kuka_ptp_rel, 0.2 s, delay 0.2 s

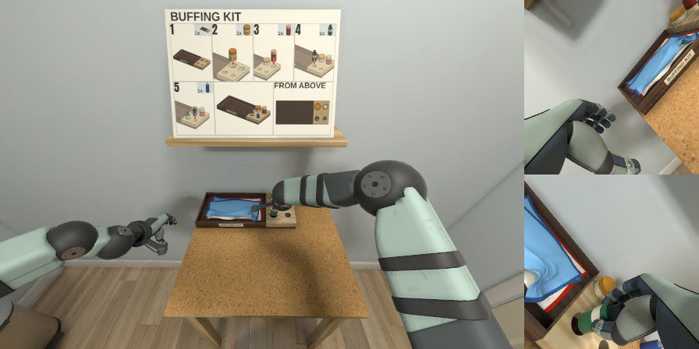R joints 120 0 38 87 38 12 -2, 621 -45 95, 13 0 -99, 99 0 13, 22, tips 13 20 104, 18 54 105, 3 56 106, -11 49 102. L joints 142 75 35 129 45 28 -48, 476 311 123, 18 -1 -98, -98 1 -18, 60, tips 13 -3 105, 18 -75 106, 3 -75 106, -11 -75 102. Torso joints 668. Base. Head 0 38. Camera 141 3 634, 79 0 -62, 0 -100 0

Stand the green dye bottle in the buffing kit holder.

R: PTP_REL {A1 -0.07, A2 -0.13, A3 0.03, A4 -0.19, A5 0.05, A6 -0.08, A7 0.01}
R: GRIP(7.3)
L: PTP_REL {A1 -0.02, A2 0.04, A3 -0.01, A4 -0.06, A5 -0.05, A6 -0.04, A7 -0.09}
L: GRIP(59.4)
